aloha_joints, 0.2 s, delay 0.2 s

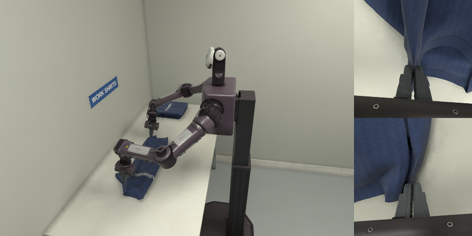R joints 65 35 -86 49 -59 -10 10, 612 -321 834, 16 0 -99, 99 0 16, 2. L joints 52 41 -57 69 -72 -31 12, 583 282 886, 19 0 -98, -98 2 -19, 4. Torso joints 831. Base. Camera -23 1327 1909, 21 -86 -47, -97 -22 -4
[0.904, 0.709, -1.000, 1.211, -1.259, -0.542, 0.206, 0.03, 1.131, 0.610, -1.503, 0.849, -1.030, -0.174, 0.169, 0.02, 0.831, 0.000, 0.000, 0.000]

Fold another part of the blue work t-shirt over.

[0.892, 0.787, -0.964, 1.361, -1.303, -0.540, 0.259, 0.00, 1.153, 0.734, -1.468, 1.064, -1.069, -0.224, 0.220, 0.00, 0.831, 0.000, 0.000, 0.000]
